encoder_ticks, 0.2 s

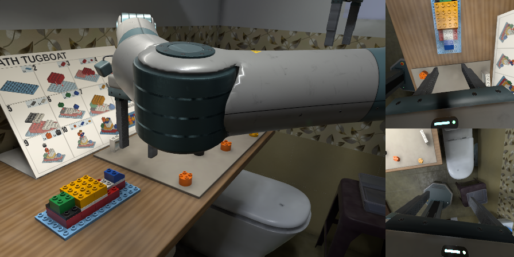R joints 123 41 -83 123 -53 99 -93, 407 -167 322, 0 0 -100, 0 -100 0, 128. L joints 84 70 -78 101 -91 97 -42, 556 494 83, 0 1 -100, 95 30 0, 74. Torso joints 680. Camera 32 829 385, 66 -65 -38, -68 -73 5
3449,2512,1105,3443,1446,3179,985,128,3003,2845,1165,3192,1008,3150,1566,74,680

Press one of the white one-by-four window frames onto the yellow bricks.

3450,2512,1106,3442,1447,3180,985,128,3011,2781,1156,3220,1018,3151,1682,77,679
